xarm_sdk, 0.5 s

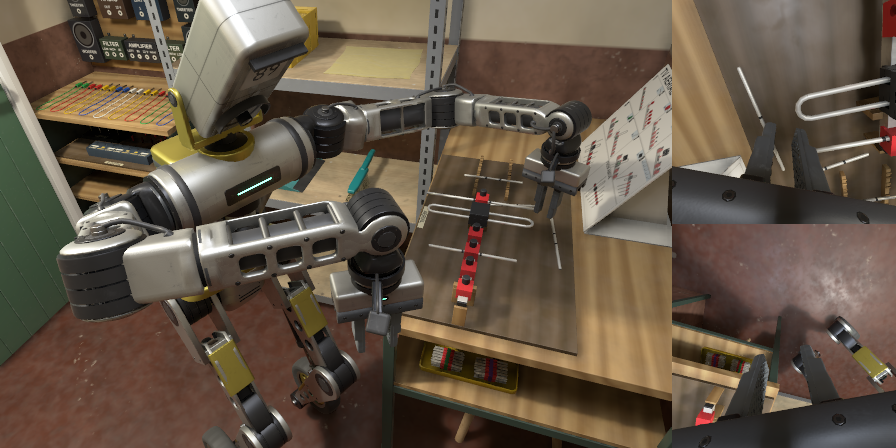R 455 -50 1011, 0 0 -100, -54 -84 0, 35. L 436 496 933, -1 5 -100, -100 -2 0, 18. Base. Camera 743 -359 1547, -60 52 -61, 68 73 -5
right.set_servo_cartesian([455.0, -49.9, 1010.7, -179.9, 0.0, -32.5])
right.set_gripper_position(268)
left.set_servo_cartesian([435.7, 496.4, 932.6, 179.7, 2.9, -89.0])
left.set_gripper_position(143)
base.move(0.0, 0.0, 0.0)

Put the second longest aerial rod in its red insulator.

right.set_servo_cartesian([455.1, -49.9, 1010.6, -179.9, 0.0, -32.5])
left.set_servo_cartesian([441.7, 567.1, 895.3, 180.3, 0.3, -59.5])
